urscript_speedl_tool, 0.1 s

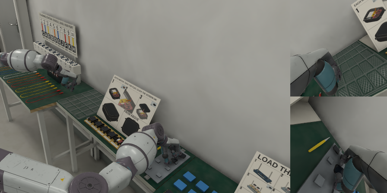R 219 856 853, 29 91 -28, 70 -1 71, 15, tips 24 33 133, 26 82 135, 8 54 87. L -466 751 1380, 0 100 0, -71 0 -71, 0, tips 30 -54 100, 26 -60 154, 8 -54 93. Base. Camera 868, 4 49 87, 100 -8 0

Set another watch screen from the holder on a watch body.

speedl(in_tool([-0.018, -0.001, -0.042, 0.00, 0.00, 0.00]), a=5) # right
rq_move(231) # right
set_thumb([0.000, 0.000, 0.000]) # right
set_index([0.000, 0.000, 0.000]) # right
set_middle([0.000, 0.014, -0.005]) # right
speedl(in_tool([0.000, 0.000, 0.000, 0.00, 0.00, 0.00]), a=5) # left
rq_move(255) # left
set_thumb([0.000, 0.000, 0.000]) # left
set_index([0.000, 0.000, 0.000]) # left
set_middle([0.000, 0.000, 0.000]) # left
set_base([0.000, 0.000, 0.00])
